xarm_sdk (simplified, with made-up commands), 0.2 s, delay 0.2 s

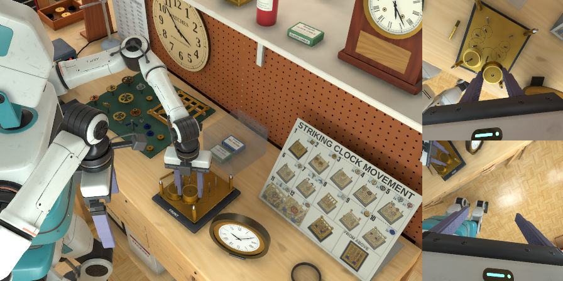R 302 -265 412, 0 0 -100, 0 -100 0, 128. L 475 31 103, 0 0 -100, 97 -26 0, 51. Base. Camera 465 -866 1199, 6 71 -70, 100 -10 -1
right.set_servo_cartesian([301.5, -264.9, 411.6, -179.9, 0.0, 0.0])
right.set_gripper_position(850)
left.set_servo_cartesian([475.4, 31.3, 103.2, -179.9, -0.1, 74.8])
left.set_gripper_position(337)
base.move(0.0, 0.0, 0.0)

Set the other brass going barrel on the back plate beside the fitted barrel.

right.set_servo_cartesian([301.5, -265.0, 411.6, -179.9, 0.0, 0.0])
left.set_servo_cartesian([475.4, 31.4, 86.9, -180.0, -0.1, 74.8])
left.set_gripper_position(274)
base.move(-0.1, 0.0, 0.0)
